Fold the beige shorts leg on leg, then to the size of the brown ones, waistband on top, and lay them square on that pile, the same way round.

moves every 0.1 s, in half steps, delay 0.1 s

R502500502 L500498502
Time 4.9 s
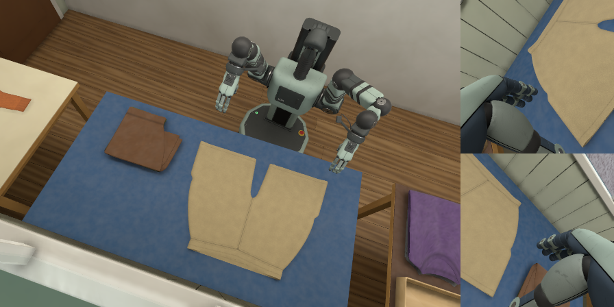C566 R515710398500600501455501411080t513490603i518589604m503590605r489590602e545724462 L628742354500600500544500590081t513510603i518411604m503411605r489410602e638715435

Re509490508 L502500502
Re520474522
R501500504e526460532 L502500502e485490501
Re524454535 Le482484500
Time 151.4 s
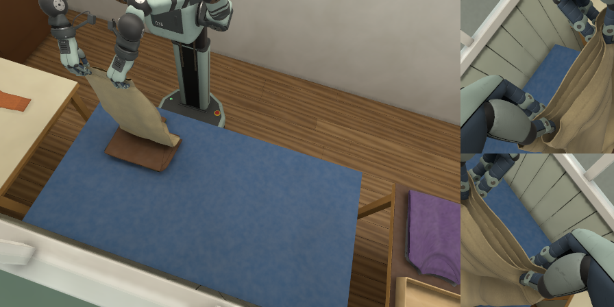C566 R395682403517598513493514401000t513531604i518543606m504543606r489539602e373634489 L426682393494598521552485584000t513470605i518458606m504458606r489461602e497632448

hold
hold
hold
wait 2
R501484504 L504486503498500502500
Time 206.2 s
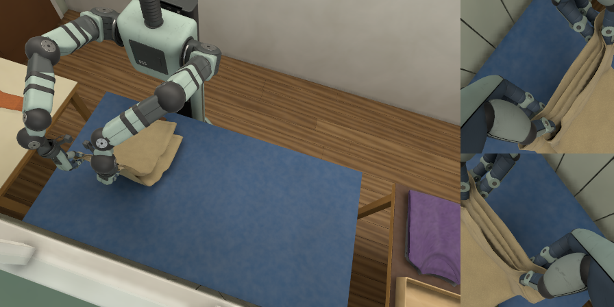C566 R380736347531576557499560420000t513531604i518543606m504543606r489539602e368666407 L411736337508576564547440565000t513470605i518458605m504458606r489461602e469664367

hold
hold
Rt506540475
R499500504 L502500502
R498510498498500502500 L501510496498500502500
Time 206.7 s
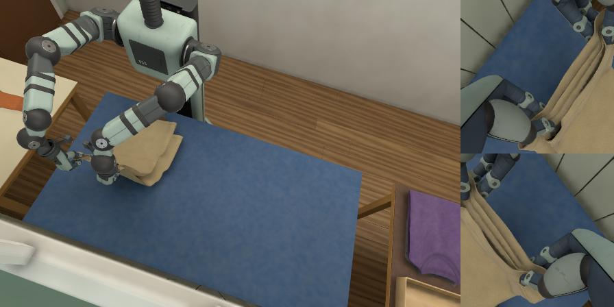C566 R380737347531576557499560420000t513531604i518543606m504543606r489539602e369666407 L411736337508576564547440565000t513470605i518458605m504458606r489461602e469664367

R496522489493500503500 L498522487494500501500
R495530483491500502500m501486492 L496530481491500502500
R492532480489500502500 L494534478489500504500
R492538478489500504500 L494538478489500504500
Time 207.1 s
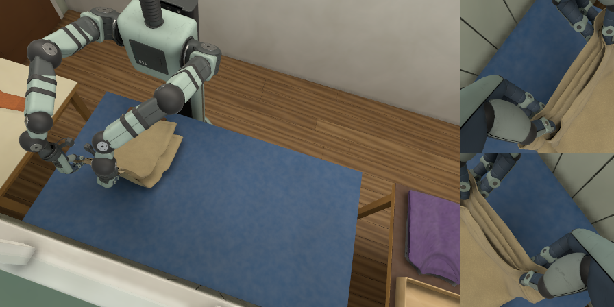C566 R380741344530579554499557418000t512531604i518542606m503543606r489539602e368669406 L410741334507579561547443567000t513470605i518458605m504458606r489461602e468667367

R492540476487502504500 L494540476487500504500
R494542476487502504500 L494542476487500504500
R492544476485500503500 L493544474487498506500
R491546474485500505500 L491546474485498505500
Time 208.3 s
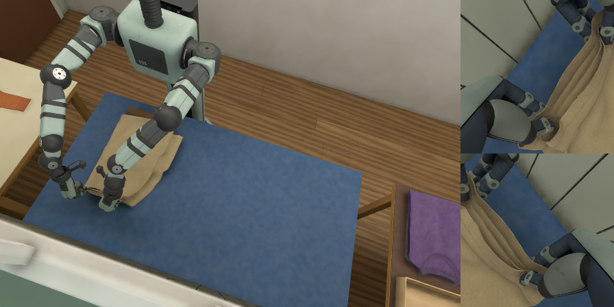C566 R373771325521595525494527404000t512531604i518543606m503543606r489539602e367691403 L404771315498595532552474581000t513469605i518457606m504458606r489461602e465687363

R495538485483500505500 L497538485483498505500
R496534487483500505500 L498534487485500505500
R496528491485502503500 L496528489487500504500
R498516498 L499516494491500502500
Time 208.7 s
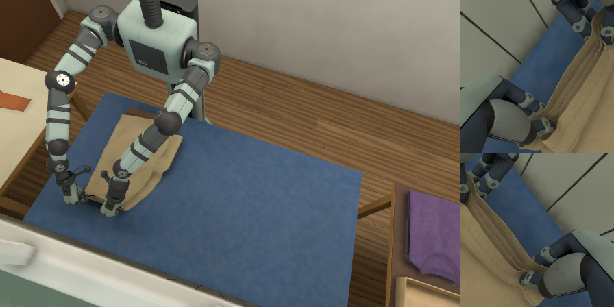C566 R372780320517598513494514401000t512531604i518543606m503543606r489538602e367697403 L402780311494598521553485584000t513469605i518457606m504458606r489461602e465694363

R500504502498500502500
hold
hold
hold
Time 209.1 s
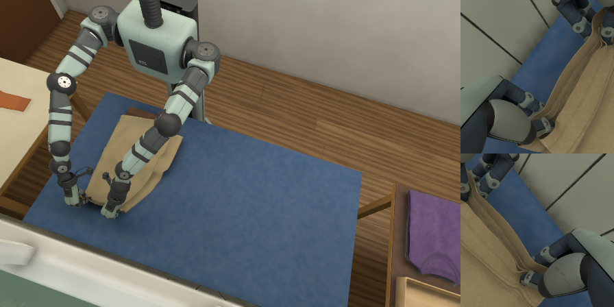C566 R371782319516598510493511401000t512531604i518543606m503543606r489538602e368699403 L402782309493598517553489584000t513469605i518457606m504458606r489461602e464696364

hold
R502496502
hold
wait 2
R500498502498500500500 L500500500498500502500
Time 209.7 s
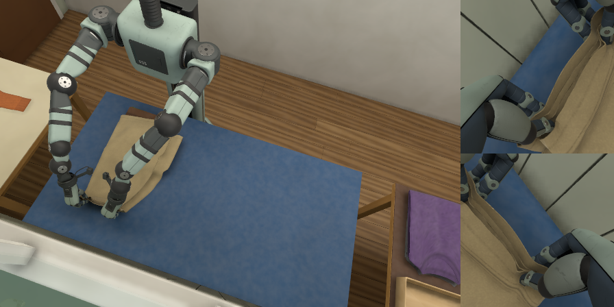C566 R371782319516598510493511401000t512531604i518543606m503543606r489538602e368699403 L402782309493598517553489584000t513469605i518457606m504458606r489461602e464696364

R500500502 L499502496
R500502500496500501500 L499504496498500502500
R502504500 L499504496496500501500
R500504500496500501500 L498502491
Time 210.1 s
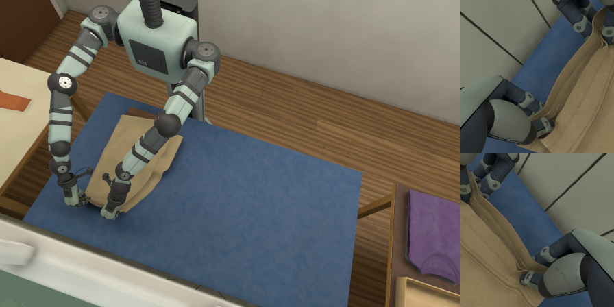C566 R371783319516598508493509401000t512531604i518543606m503543606r489538602e368700403 L401783308492598516553490584000t513469605i518457606m504458606r489461602e464697364

R500504500 L498504491496500501500
R500506500498500502500 L498504491
R502504500496500501500 L499504494
R502502500 L499502494498500502500
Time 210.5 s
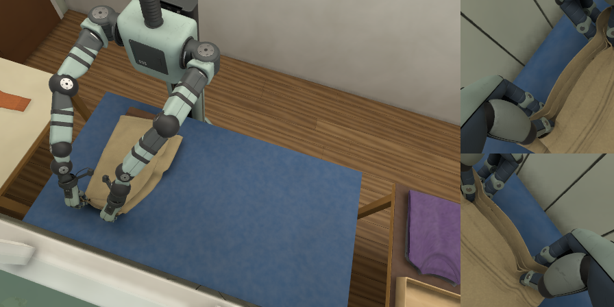C566 R371784318515599506493508401000t512531604i518543606m503543606r489538602e369702403 L400784306492599514553493585000t513469605i518457606m504458606r489461602e462700365

R500502500 L501502496496500501500
L500500500
hold
hold
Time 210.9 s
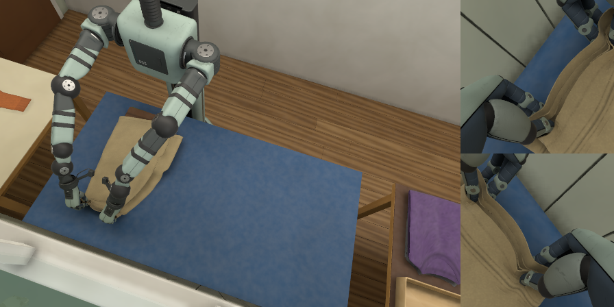C566 R371785317515599505493506400000t512531604i518543606m503543606r489539602e369703403 L400785304491599512553494585000t513469605i518457606m504458606r489461602e461703366

hold
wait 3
L503496505
hold
hold
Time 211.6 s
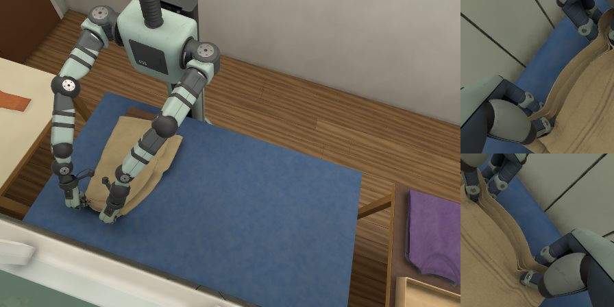C566 R371785317515599505493506400000t512531604i518543606m503543606r489539602e369703403 L400785304491599512553495585000t513469605i518457606m504458606r489461602e461703366

hold
L502498500496500501500t505464479i497522488m500511493r500498500
Ri496473484 L501498496493500503500t502485493i499503498m499495499r499490501
L501498496491500502500t500513500i500478501m499477500r498473501
L501498496491498502500t500524500i500470500m499474500r499472501
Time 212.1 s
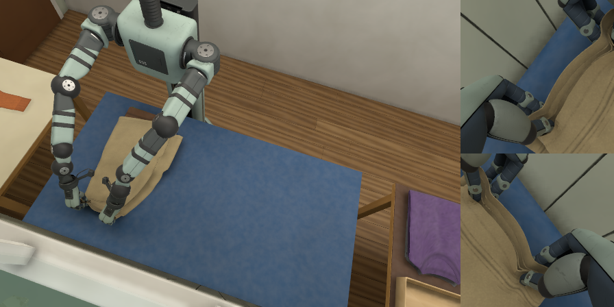C566 R371785317515599505493506400000t512531604i518543606m503543606r489539602e369703403 L399785303490599509553498585002t513468604i518455606m504454606r489456603e461703366

L501496496491500502500t500529500i499473498m500478499r501481499
L501498496493500503500t500518500i500487498m500488499r502490499
L501498496491500502500t500506500i500497499r502494499
L499498496491500502500r501496499
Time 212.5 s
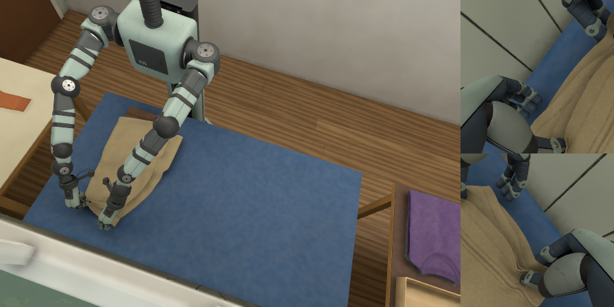C566 R371785317515599505493506400000t512531604i518543606m503543606r489539602e369703403 L399785301488599503553503585053t513494604i518427605m504429605r489431603e462703366

L499498496491500502500
L500498498491500502500i500501500
L502490498491500502500
L502480500491500504500
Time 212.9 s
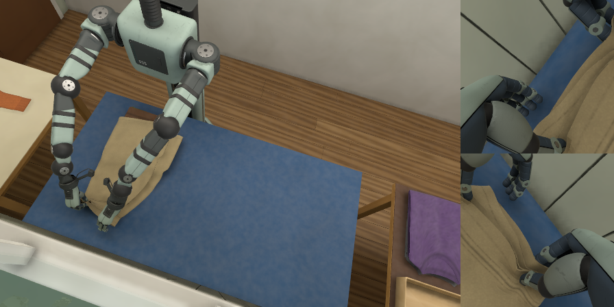C566 R371785317515599505493506400000t512531604i518543606m503543606r489539602e369703403 L398785300487599497553510584053t513493605i518428605m503428605r490428602e462703366

L502472500491500504500e516488491
L504470503491500502500
L504472501491500502500
L502476502491500502500
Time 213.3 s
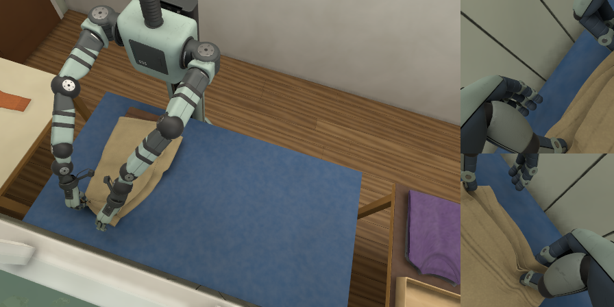C566 R371785317515599505493506400000t512531604i518543606m503543606r489539602e369703403 L399780299484598491553516583053t513493605i518428605m503428605r490428602e466699363

L502486502
L502494502498500502500
hold
hold
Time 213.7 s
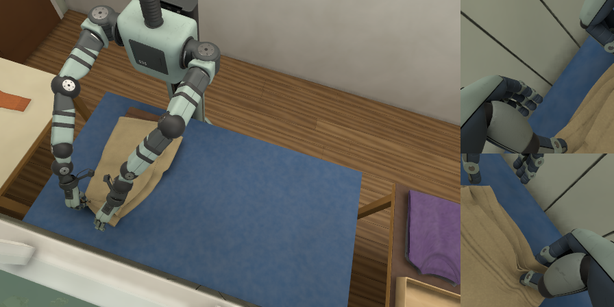C566 R371785317515599505493506400000t512531604i518543606m503543606r489539602e369703403 L399778299483598487552520583053t513493605i518428605m503428605r490428602e467696362

hold
hold
L509478506505500497500
L518460510511502496500
L524446511513502494500
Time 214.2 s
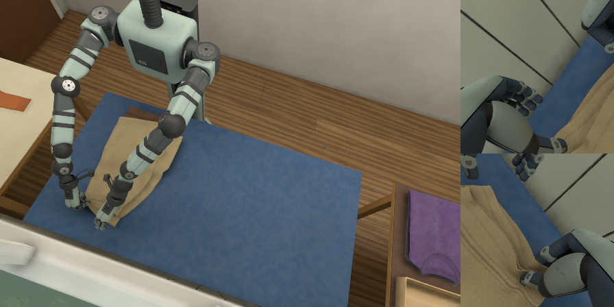C566 R371785317515599505493506400000t512531604i518543606m503543606r489539602e369703403 L400775299484598489553517583053t513493605i518428605m503428605r490428602e468695362

L526446515516502493500
L528440516516504493500
L529438516518504493500
L533434517518504491500
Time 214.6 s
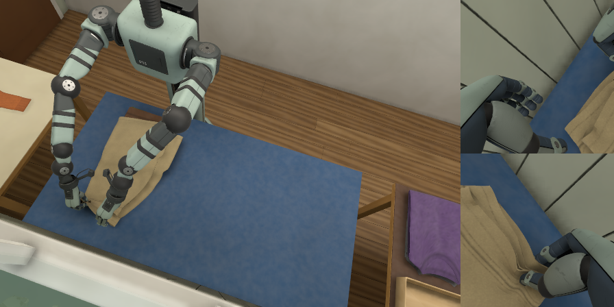C566 R371785317515599505493506400000t512531604i518543606m503543606r489539602e369703403 L405764302489599501555505583053t513493605i518429605m503428605r490428602e473683361

L535434519520504492500
L537430519520502492500
L539428522520502492500
L540426524522504490500
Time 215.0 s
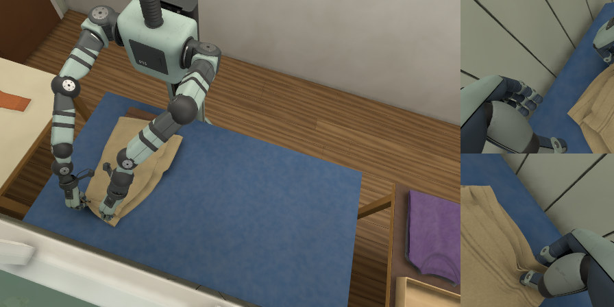C566 R371785317515599505493506400000t512531604i518543606m503543606r489539602e369703403 L413749306495599515556491582053t513493605i518429605m503428605r490428602e478672362

L542428527522504490500
L544428527522504490500
L545428529524504490500
L545430531524504490500
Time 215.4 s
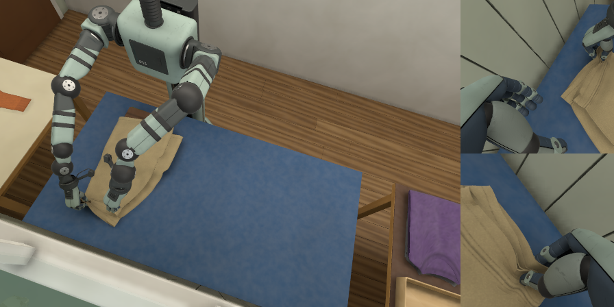C566 R371785317515599505493506400000t512531604i518543606m503543606r489539602e369703403 L422734312502595531557473577053t513493605i518429605m503428605r490428602e482661365

L546430534522504490500
L548432534522504490500
L548434534522504490500
L546440536522504490500
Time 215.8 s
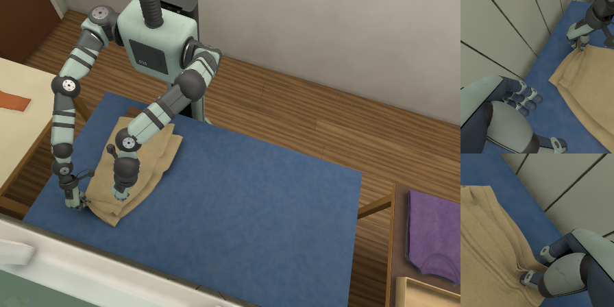C566 R371785317515599505493506400000t512531604i518543606m503543606r489539602e369703403 L433719318509588546557457570053t513493605i518429605m503428605r490428602e485653369

L546440536522504490500
L546444536522504490500e479486514
L544446535520504492500
L542452535518504491500
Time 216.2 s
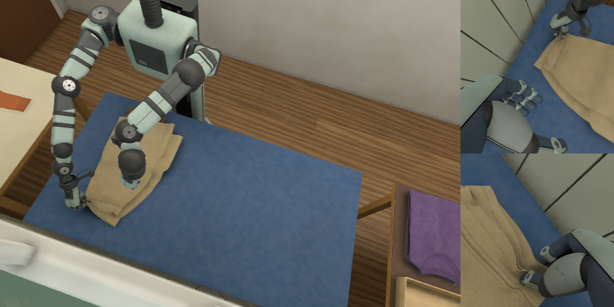C566 R371785317515599505493506400000t512532604i518543606m503543606r489539602e369703403 L443707326516579559555443561053t513493605i518429605m503428605r490428602e484647373

L542454535518504491500
L540458534518504491500
L537462532516502493500
L535466529516502493500
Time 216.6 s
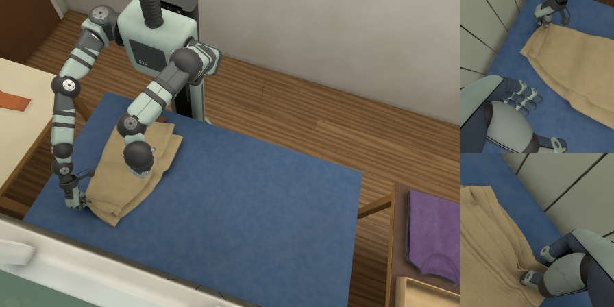C566 R371785317515599505493506400000t512532604i518543606m503543606r489539602e369703403 L452697332522570568553433551053t513493605i518429605m503428605r490428602e482642378

L530470526513502494500
L517482518
L507494507
hold
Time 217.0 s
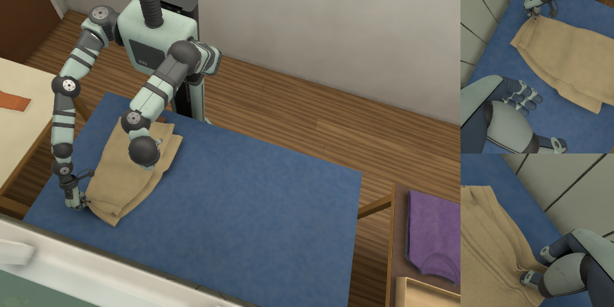C566 R371785317515599505493506400000t512532604i518543606m503543606r489539602e369703403 L457692336525564573552428546053t513493605i518429605m503428605r490428602e481639381

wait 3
L499500504
hold
L499500504
L499500504
L499500504
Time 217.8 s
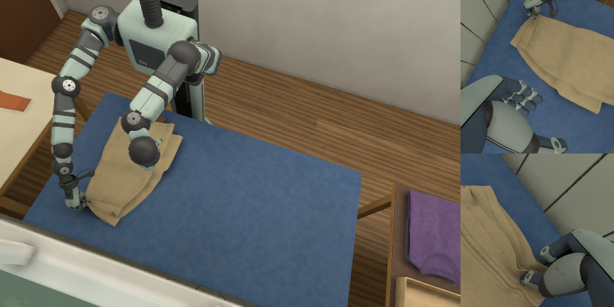C566 R371785317515599505493506400000t512532604i518543606m503543606r489539602e369703403 L456692336525564573552428546053t513493605i518429605m503428605r490428602e481639381

hold
L502510509500502502500t500498500i500503500m500503500r500503500
L509528516496506507500t500496500m500502500
L514540523495510513500t501482498i500510499m500505499
L517546528495510515500t500499500i500501500m500502500
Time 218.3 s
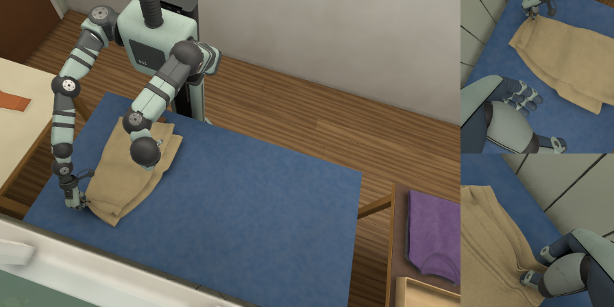C566 R371785317515599505493506400000t512532604i518543606m503543606r489539602e369703403 L457695337525565572554429546049t513492605i518431605m503430605r490430602e484638381

L517548530493512515500t500502500m500501500
L514550531491512517500t499507500
L514552533492512519500
L513554535492514519500
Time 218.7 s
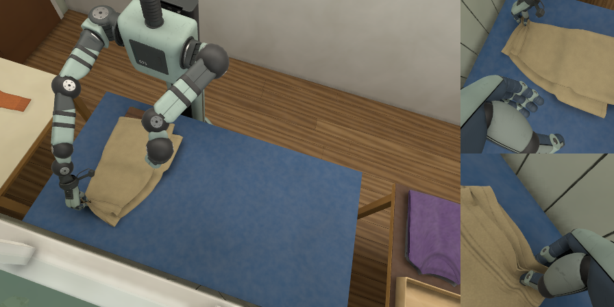C566 R371785317515599505493506400000t512532604i518543606m503543606r489539602e369703403 L460706343523571567565438543045t513489605i518432605m503432605r490431602e502639379

L513556537492514519500e577538493
L515556538492514521500e573544494
L515558540492516521500
L512560543489516522500
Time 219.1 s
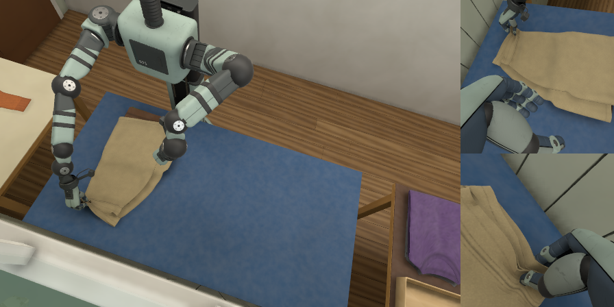C566 R371785317515599505493506400000t512532604i518543606m503543606r489539602e369704403 L464718350519577561578450539046t512490604i518432605m503432605r490431602e520647378

L512558545489516522500
L512558545491516523500
L509556547491516523500
L507556548489518524500
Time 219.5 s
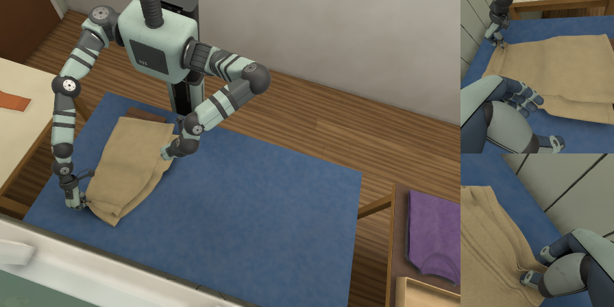C566 R371785317515599505493506400000t512532604i518543606m503543606r489539602e369703403 L466731358513584553589467531046t512490604i518432605m503432605r490431602e533656380

L507556548489518524500
L506554550491518525500
L505550550489518522500
L505548550489518522500
